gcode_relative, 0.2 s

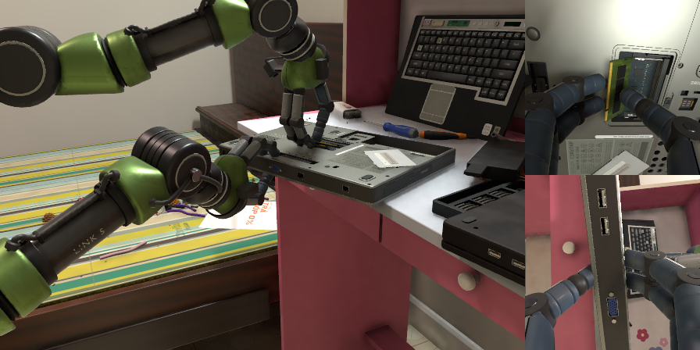R 763 113 17, 82 58 1, -1 0 100, 17, tips 0 -18 144, 12 16 145, -12 16 145. L 852 127 47, 10 4 -99, 93 34 10, 13, tips 0 16 146, 12 -15 147, -12 -15 147. Camera 473 -572 258, 36 87 -33, 92 -39 -5

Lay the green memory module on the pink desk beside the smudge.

T1 G91 G1 X0.0 Y0.0 Z0.0 A0.0 B0.0 C0.0 S2.0
T2 G91 G1 X1.9 Y0.3 Z0.0 A0.0 B0.0 C0.0 S14.0
